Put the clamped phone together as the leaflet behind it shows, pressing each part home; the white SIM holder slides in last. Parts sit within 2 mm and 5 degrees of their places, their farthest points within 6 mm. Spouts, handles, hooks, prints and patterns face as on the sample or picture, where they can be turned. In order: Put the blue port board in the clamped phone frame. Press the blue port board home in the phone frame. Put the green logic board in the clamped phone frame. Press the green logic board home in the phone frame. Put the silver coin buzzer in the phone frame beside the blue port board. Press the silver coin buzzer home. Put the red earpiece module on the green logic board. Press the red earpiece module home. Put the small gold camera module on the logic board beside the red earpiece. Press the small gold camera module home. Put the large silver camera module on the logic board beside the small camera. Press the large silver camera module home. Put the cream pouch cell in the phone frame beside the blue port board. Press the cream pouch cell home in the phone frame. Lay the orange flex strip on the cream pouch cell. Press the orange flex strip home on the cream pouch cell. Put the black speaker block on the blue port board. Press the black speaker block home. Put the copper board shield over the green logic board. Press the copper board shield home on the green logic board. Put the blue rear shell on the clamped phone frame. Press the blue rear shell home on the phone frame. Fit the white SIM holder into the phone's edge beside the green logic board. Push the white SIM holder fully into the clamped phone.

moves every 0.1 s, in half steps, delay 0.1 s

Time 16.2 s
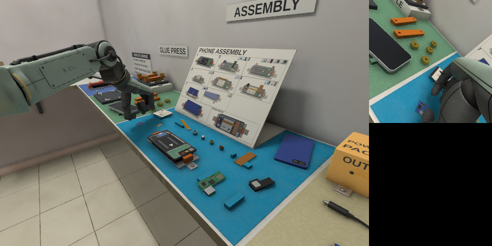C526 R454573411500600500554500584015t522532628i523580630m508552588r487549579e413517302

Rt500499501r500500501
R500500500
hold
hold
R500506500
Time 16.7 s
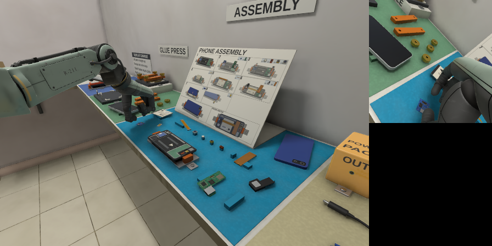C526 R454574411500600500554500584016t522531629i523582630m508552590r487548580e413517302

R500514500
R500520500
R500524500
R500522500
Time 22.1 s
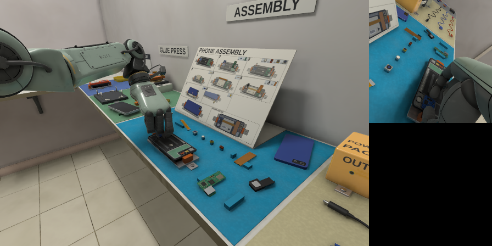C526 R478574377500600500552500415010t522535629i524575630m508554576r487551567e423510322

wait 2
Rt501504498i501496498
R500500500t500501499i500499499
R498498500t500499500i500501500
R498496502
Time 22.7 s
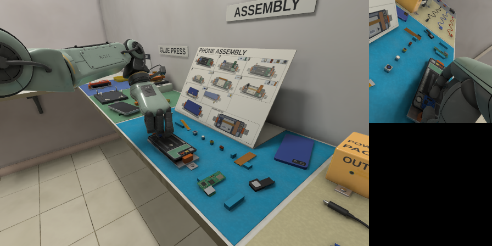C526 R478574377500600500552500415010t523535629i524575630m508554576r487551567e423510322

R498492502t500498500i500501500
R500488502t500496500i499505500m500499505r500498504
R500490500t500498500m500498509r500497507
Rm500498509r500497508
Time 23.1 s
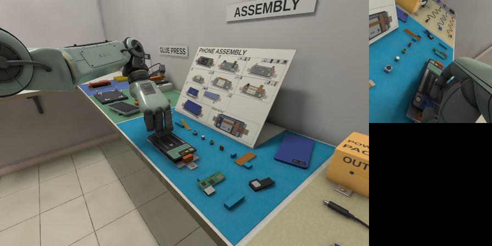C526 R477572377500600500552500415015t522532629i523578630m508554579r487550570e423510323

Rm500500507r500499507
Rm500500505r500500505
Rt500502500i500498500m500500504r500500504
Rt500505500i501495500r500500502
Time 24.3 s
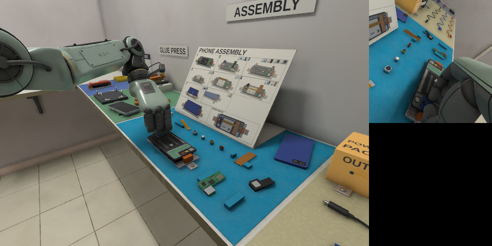C526 R477572377500600500552500415001t522540628i525568631m508552590r487548580e423510323

Rt500504500i500495500
Rt500504500
Rt500504500
Rt500504500
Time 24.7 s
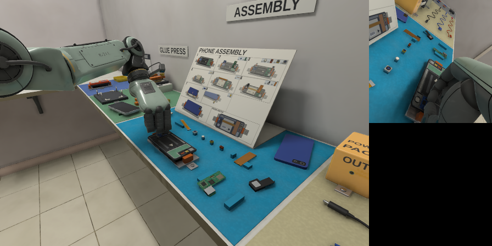C526 R477572377500600500552500415000t522544629i525563631m508552590r487548580e423510323

Rt500504500
R498502500t500505500
Rt500501499i500498499m500500499
R498504500t500501498i500497498m500500497r500501497
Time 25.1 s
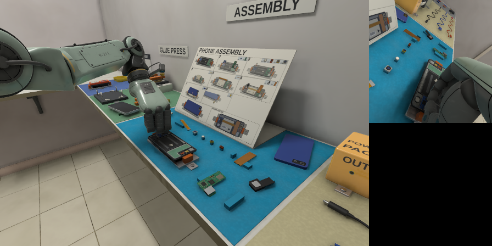C526 R477572377500600500552500415000t522548629i525563631m508552590r487548580e423510323

Rt500501498m500499496r500500496
R500502500m500500496
R500502500i500498499m500500497r500501497
R500508500m500501497
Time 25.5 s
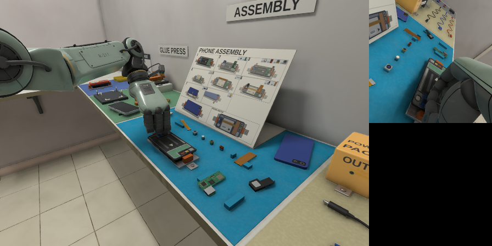C526 R477573377500600500552500415000t522547628i525562630m508552585r487548576e423510323

R502514500r500501498
R502520500
R502526498t501504499i501496499
R502532498t501506498i501495498m500500497r500501497
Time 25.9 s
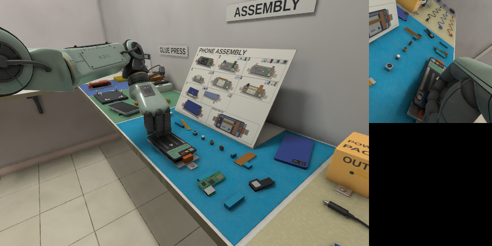C526 R477574377501600501552500414000t522547627i525562629m508553583r487550574e423510323

R502538498t501506499m500500496
R502538498r500501497
Rm500500497r500501497
R502524498
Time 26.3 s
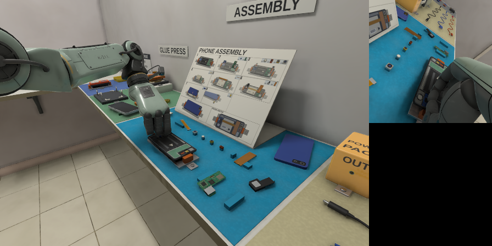C526 R477575377502600502552500414000t522547626i526562627m508553579r487551570e423510323

R500512498m500501497r500501498
R500502500
R500494500
R500494500
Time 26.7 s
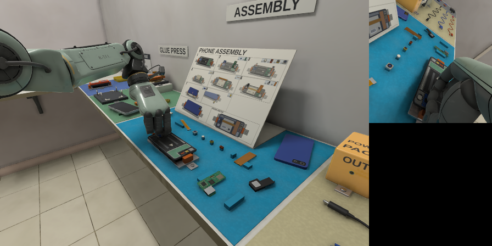C526 R477574378500600501552500415000t522548628i526561629m508554576r486552568e423510323

hold
R500498498
hold
R500500500
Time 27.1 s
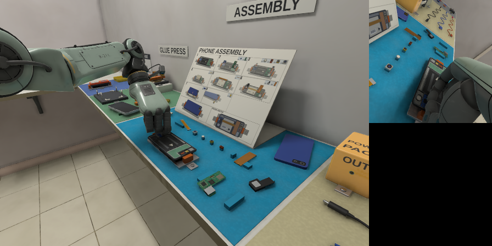C526 R477573377500600500552500415000t522548628i526562630m508554576r486552568e423510323

R500500500
R500496500500492500500t501503499i500498499m500500502r500499501
R500492498500480500500t501495500i499507500m500499507r500498505
R504488491500466500500t500488501i498515501m499499510r500497509
R510486481502452498500t500487501i498515500m499499510r500500508
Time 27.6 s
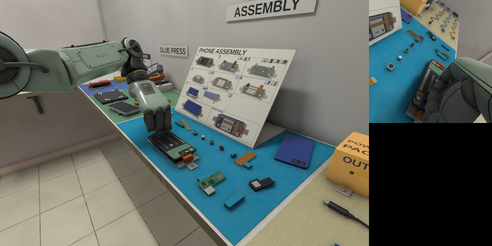C526 R477572377500600500561500421000t522545628i525566630m508553580r487550571e420512318

R521488463504446497500i499510501r500499507
R531492444505446497500
R540498430507444496500t500499500m500500502
R545500421509444494500
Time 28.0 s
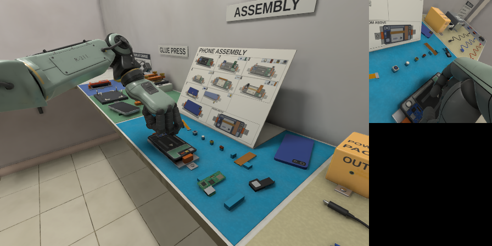C526 R482570368500600503588501452012t522534629i524578631m508552588r487549579e413517298

R543500423509450494500t500501500i500499500
R539500433507456496500
R536502439507460496500
R533502444505464497500
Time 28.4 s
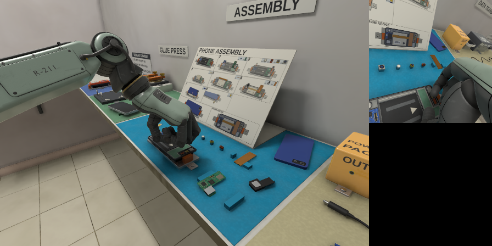C526 R492569353500600509599501488011t522535629i524578631m508552590r487548580e402518282

R530502449506466499500
R529500451506468499500
R529500451506470499500
R529500453504470499500
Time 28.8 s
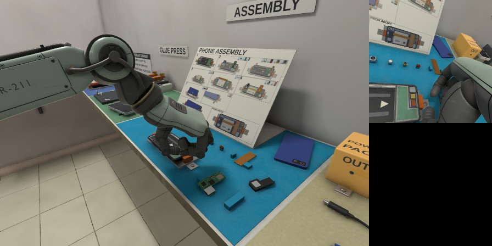C526 R498570341497599513599501514011t522535629i524578631m508552590r487548580e396517281

R529502453504468501500
R531502453504468501500
R532502450504468501500
R529506451504468501500
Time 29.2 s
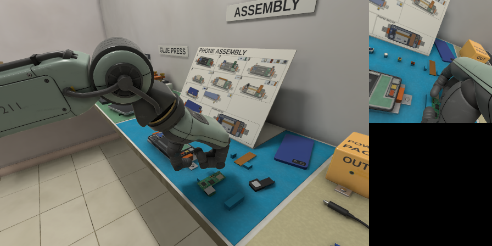C526 R504570331493598516593501537011t522535629i524578631m508552590r487548580e400518285

R524512458504472501500
R518516470502478502500
R511518483500488500500
R503514495
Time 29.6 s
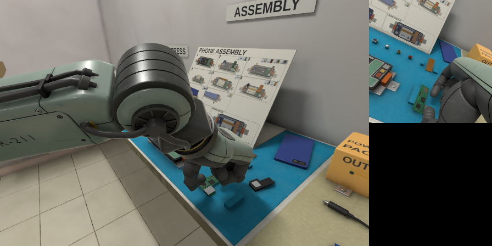C526 R509573323489598518584500554011t522535629i524578631m508552590r487548580e407518287

R498508500498500500500
hold
hold
R500508500
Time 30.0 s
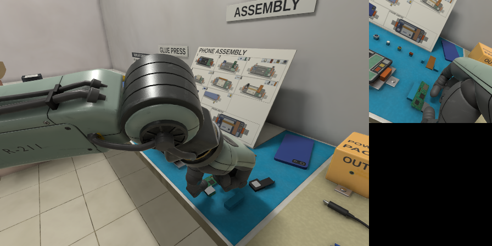C526 R509574323489598517584500555011t522535629i524578631m508552590r487548580e407518287

R500514500
R500522500500498500500
R500526500
R500522500
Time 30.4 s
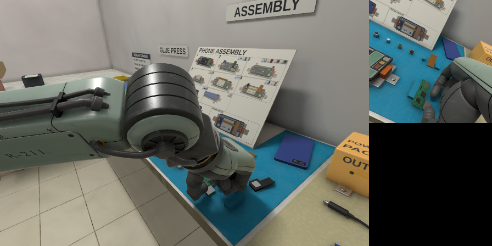C526 R509578323489598517583500556011t522535629i524578631m508552590r487548580e408518287

R500516500
R500508500
hold
hold
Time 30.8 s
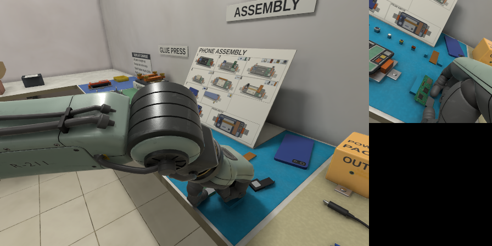C526 R509580323489598517583500556010t522535629i524578631m508552590r487548580e408518287

Rt500502500i500496500
Rt500504500i500495500
Ri500495500
Ri501495500
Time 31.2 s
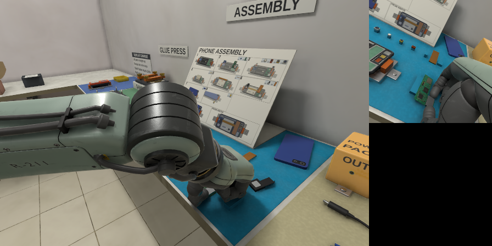C526 R509580323489598517583500556006t522538629i524574631m508552590r487548580e408518287

Rt500498500i500499500
Rt500501499i500497498m500500498r500500498
R498504500t501503498i501496497m500500496r500500496
Rt501504498
R498494500t501505499i501495499m500500496r500500496
R498480500m500500496r500500497
